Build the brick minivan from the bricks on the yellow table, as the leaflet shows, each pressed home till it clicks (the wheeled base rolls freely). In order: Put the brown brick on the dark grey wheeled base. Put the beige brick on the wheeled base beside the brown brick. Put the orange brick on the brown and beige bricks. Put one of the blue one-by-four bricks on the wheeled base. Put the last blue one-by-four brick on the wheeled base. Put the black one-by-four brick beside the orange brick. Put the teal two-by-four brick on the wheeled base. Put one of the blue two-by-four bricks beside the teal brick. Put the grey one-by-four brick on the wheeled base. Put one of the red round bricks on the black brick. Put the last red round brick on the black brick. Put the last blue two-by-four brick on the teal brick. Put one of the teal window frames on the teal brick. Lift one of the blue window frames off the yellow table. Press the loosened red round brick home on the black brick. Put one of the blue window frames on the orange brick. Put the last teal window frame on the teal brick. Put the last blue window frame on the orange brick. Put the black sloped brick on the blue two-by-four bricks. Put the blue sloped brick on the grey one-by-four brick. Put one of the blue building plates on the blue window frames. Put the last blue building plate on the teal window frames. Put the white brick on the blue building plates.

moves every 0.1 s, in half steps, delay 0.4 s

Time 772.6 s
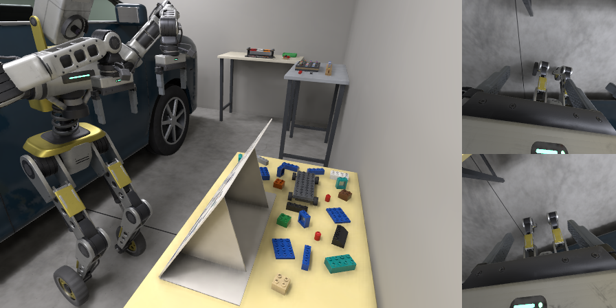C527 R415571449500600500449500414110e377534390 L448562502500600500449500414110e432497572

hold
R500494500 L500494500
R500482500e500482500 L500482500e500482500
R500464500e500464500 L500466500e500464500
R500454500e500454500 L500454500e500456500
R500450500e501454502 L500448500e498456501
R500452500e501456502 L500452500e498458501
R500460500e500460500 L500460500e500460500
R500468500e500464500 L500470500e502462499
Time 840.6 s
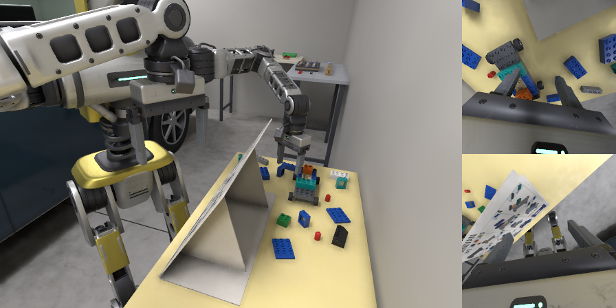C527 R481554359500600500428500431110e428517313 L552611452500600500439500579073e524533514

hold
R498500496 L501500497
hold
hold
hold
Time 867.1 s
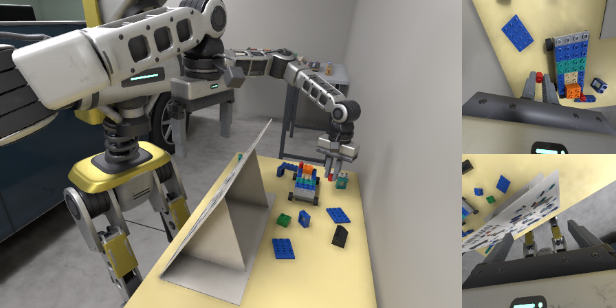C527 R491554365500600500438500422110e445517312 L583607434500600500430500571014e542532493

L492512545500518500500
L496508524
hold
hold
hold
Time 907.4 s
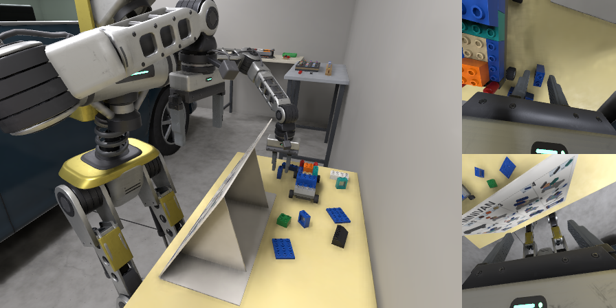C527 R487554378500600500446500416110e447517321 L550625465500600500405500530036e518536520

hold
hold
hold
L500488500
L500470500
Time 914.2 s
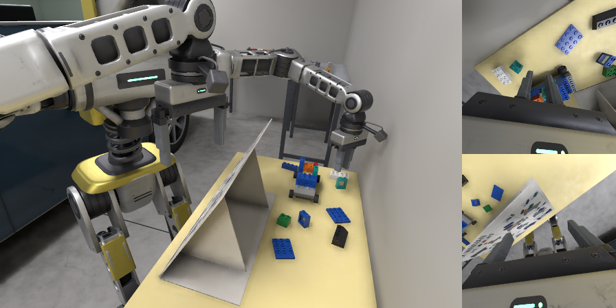C527 R487554357500600500430500428110e436517309 L591604434500600500413500450025e546532488

L513516518500462500500
L519522528500448500500
L524526532500438500511
L524528532500432500500
L524528532500430500500
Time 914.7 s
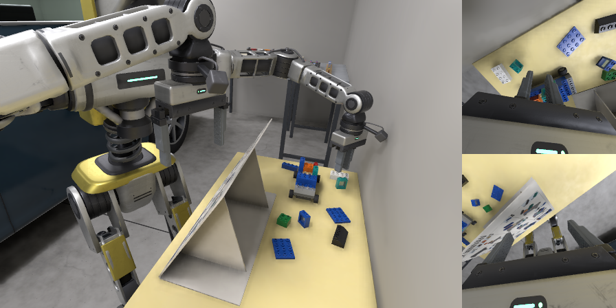C527 R487554357500600500430500428110e436517309 L593606436500600500421500439025e546533488

L524526532499434498500
L520524530499440498500
L516518523500452500500
L514512515500466500500
L507508508502482499500
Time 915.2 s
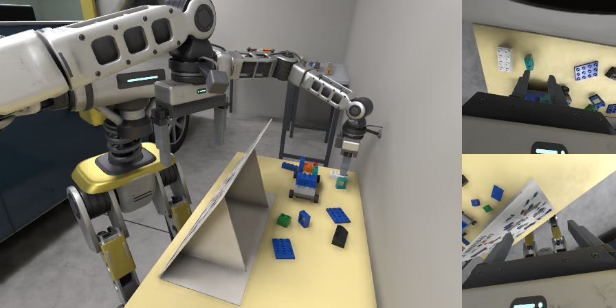C527 R487554357500600500430500428110e436517309 L599613445500600500472500404036e546535488

hold
hold
hold
L500532500
L498562501e510510478
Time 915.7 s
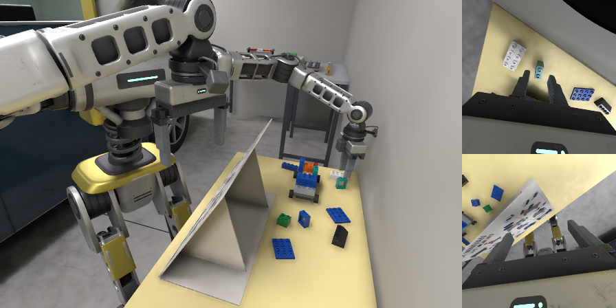C527 R487554357500600500430500428110e436517309 L602616449500600501499501400036e546536487

L498556501e510510478
L502530499e503510489
L498516501
hold
hold
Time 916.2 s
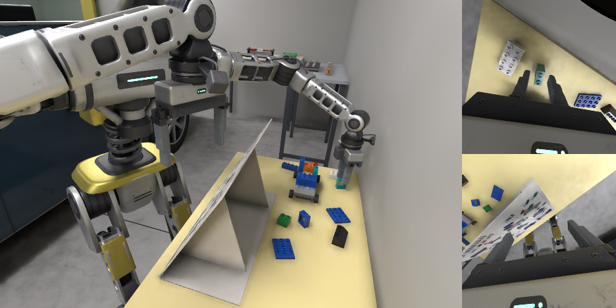C527 R487554357500600500430500428110e436517309 L602625449500600501499501400036e548538484

L500498500498500501470
hold
hold
hold
hold
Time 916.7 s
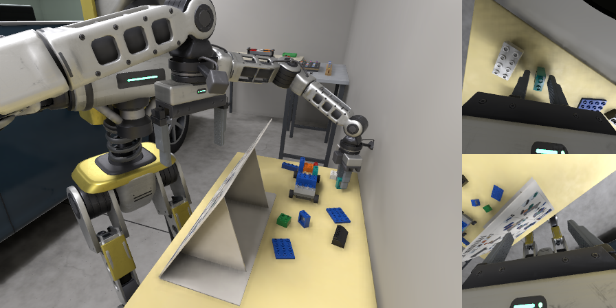C527 R487554357500600500430500428110e436517309 L602627449500600500499500400022e548539483

hold
L500488500
L500468500500496500500
L502434499500476500500
L496408498500454500500
L479400487500442500500
L457408474501438502500
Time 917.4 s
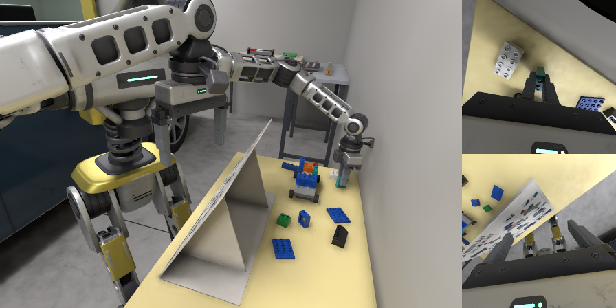C527 R487554357500600500430500428110e436517309 L602624449500600500500500400014e547538485

L430440460501438502500
L408472450500436500500
L396490457500436500500
L392500478499436503500
L404514519499438503500
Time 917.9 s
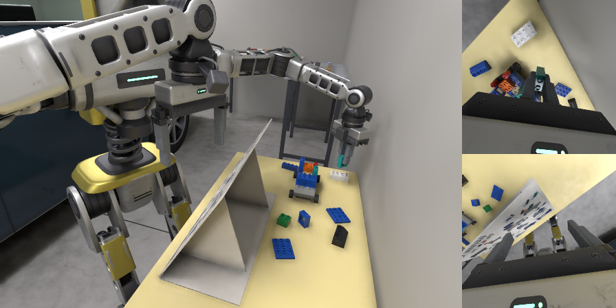C527 R487554357500600500430500428110e436517309 L593601443500600500550500413014e543532493

L423524554499442503500
L450534553498454501500
L474538531500468500500
L491526512501482502500
L498510504
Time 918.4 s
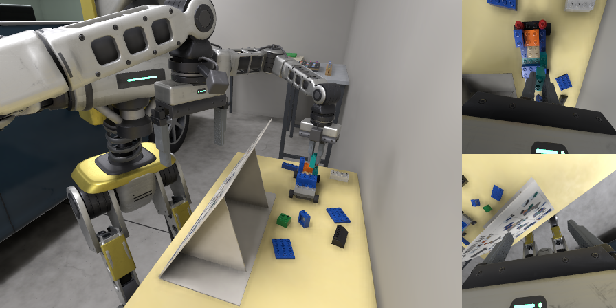C527 R487554357500600500430500428110e436517309 L567602443500600500589500455014e534531505

L498502501500500500500
hold
hold
hold
L502512499
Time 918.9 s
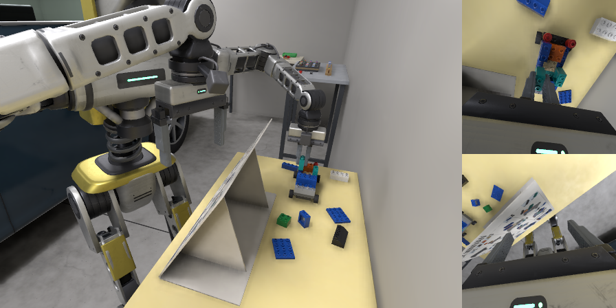C527 R487554357500600500430500428110e436517309 L563607447500600500595500469014e531531508

L502522499
L500524500
L499522498
L499518498
L501512497
L500514500
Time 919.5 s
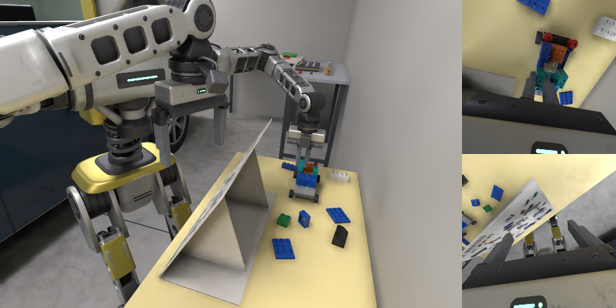C527 R487554357500600500430500428110e436517309 L563610447500600500595500469014e532531507

L500520500
L501518502
L502514503
L502508503
L501502502
